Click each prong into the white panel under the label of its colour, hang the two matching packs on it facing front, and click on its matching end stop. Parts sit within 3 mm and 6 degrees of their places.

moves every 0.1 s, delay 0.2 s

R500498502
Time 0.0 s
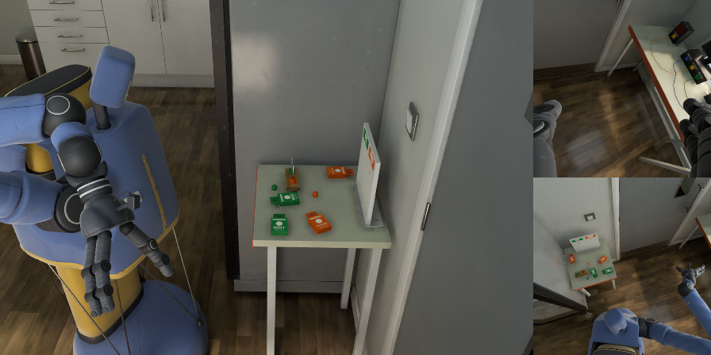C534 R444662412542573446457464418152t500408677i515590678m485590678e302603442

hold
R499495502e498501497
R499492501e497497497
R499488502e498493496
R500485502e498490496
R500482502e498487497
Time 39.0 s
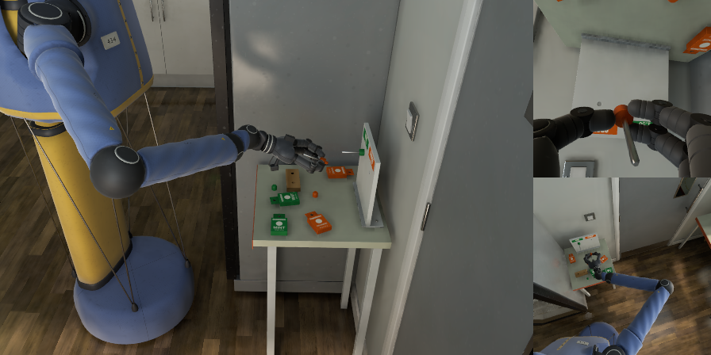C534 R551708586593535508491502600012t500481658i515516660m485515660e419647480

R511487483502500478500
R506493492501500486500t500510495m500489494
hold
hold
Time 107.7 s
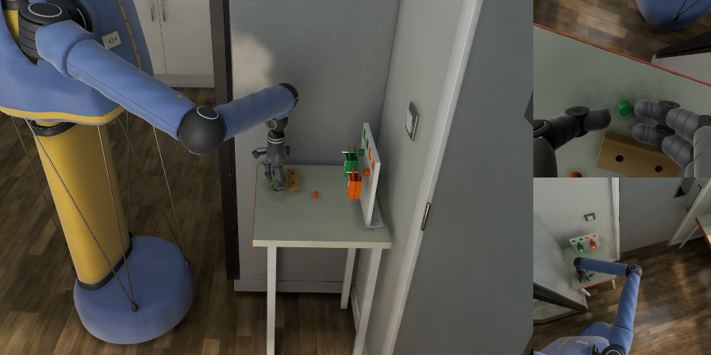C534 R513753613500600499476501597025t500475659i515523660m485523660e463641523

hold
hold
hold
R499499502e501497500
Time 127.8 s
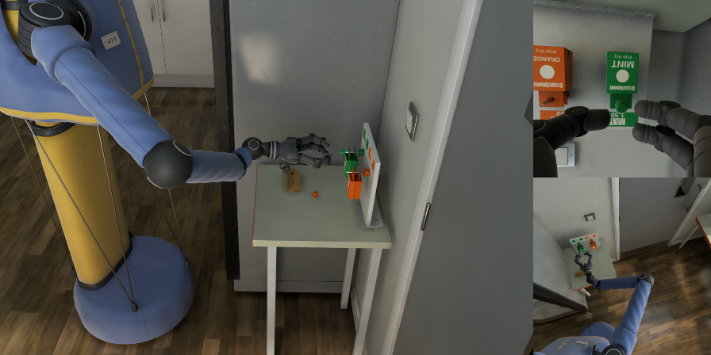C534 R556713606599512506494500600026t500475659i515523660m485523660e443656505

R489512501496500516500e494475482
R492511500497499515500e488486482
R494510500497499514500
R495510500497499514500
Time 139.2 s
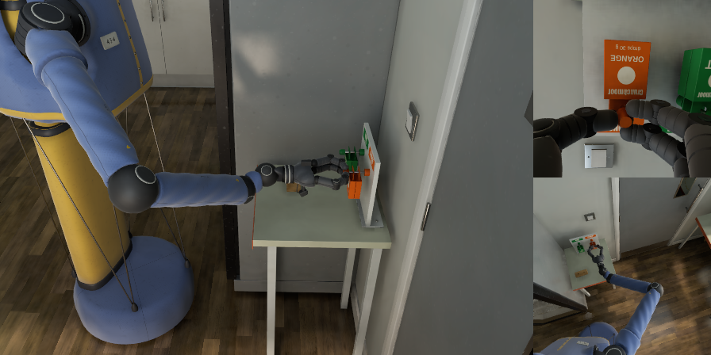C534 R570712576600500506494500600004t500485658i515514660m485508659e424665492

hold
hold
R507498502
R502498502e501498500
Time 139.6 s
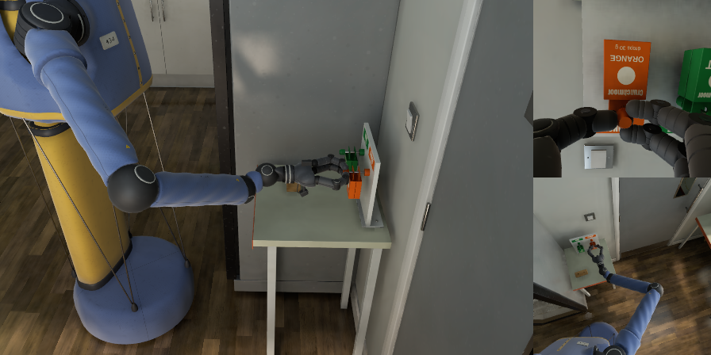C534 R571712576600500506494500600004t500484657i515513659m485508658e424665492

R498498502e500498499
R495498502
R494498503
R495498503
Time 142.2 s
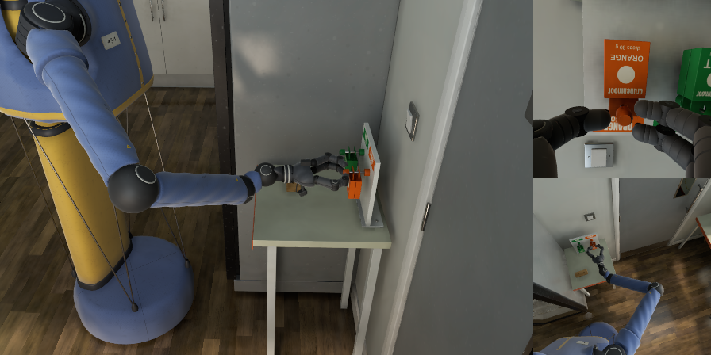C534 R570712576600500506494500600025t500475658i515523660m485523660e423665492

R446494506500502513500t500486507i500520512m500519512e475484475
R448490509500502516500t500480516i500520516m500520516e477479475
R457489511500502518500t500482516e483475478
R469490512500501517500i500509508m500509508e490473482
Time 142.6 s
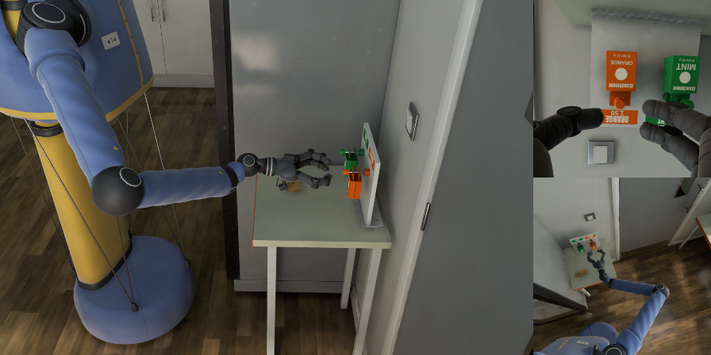C534 R553711577599514504497499600051t500464663i515537667m485537667e416662485

R476489511500501517500m500505503e496467484
R479491511500501516500i500503502e502464487
R483490508500501513500e504467490
R486492507500500511500t500499500e505474495
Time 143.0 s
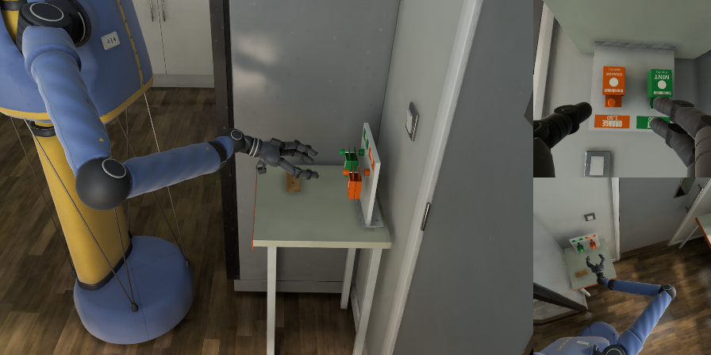C534 R540708582593537501499498600079t500448677i515550678m485550678e412651478

R488493506500500510500e505480497
R489493506499501510500e511483501
R488494506499501511500e516485505
R489493506499501511500e521484508
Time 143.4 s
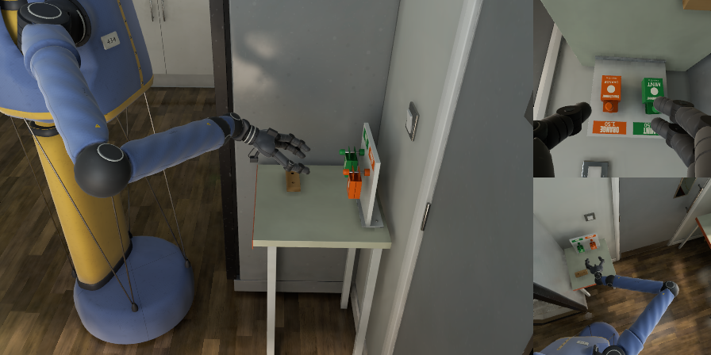C534 R534706584587550500500498600080t500448677i515550678m485550678e414640475

R488492506499501512500e527479511
R488492506500501512500e531471514
R488492506499502512500e533471516
R489493505499502511500
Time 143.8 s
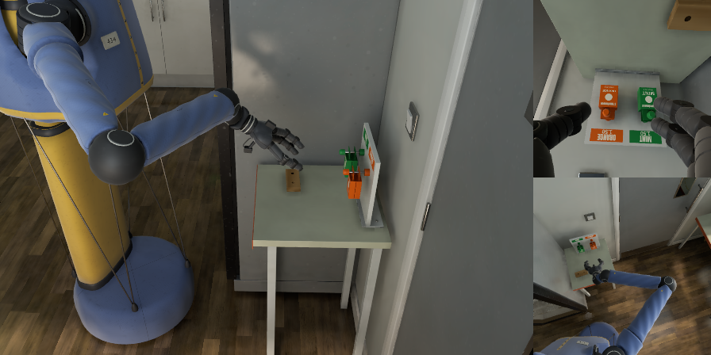C534 R529703587579562500501499600080t500448677i515550678m485550678e422633478

R493494503499502507500
R497498501499501504500
hold
hold
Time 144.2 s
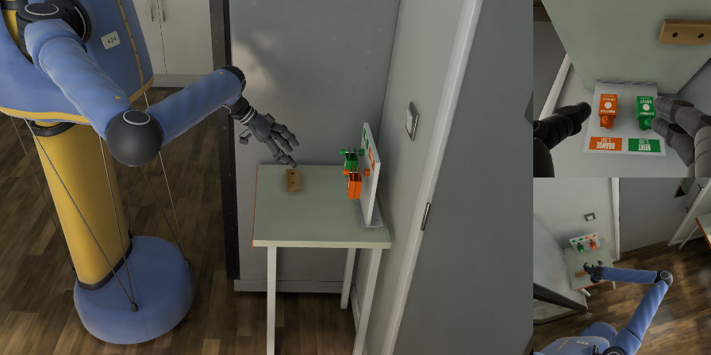C534 R525702588571570499502499600080t500448677i515550678m485550678e432625483

hold
hold
hold
hold
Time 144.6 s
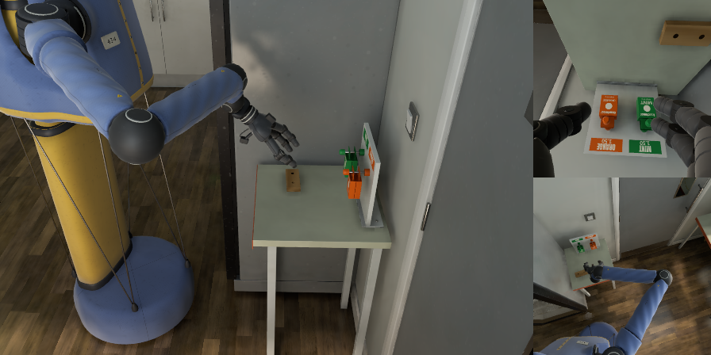C534 R525701588571571498503500600080t500448677i515550678m485550678e433624484

hold
hold
hold
hold
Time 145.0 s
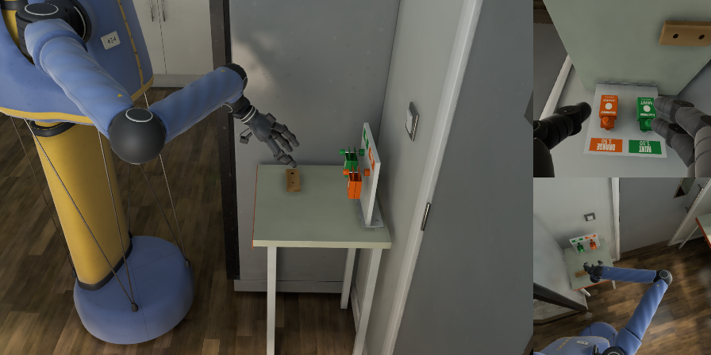C534 R525701588571571498503500600080t500448677i515550678m485550678e434623484

hold
hold
hold
hold
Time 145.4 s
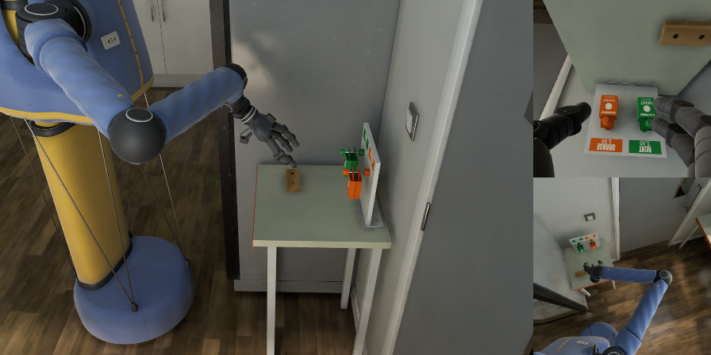C534 R525701588571571498503500600080t500448677i515550678m485550678e434623484

done
